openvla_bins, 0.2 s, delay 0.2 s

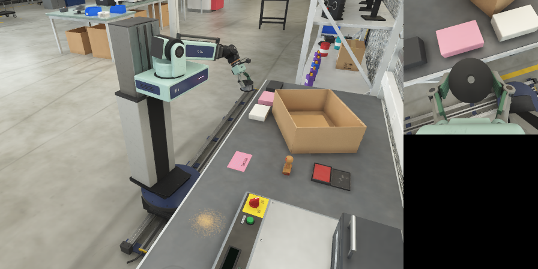R 286 -316 1712, 49 87 9, -64 43 -64, 79. Base. Camera 1558, -1 -84 -55

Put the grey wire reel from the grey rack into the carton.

128 128 128 128 128 128 133 129 125 128
